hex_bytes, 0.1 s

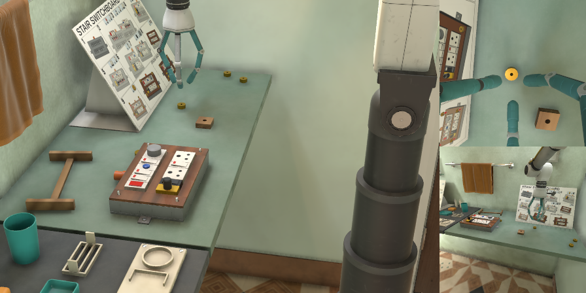R -107 698 1590, 0 100 0, 84 0 -54, 32, tips 0 -23 199, 20 11 200, -19 11 199. Base. Camera 779, 0 49 87, 100 1 0

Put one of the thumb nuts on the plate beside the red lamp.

8007F886D800800800D02800800800800800800800800800800800800
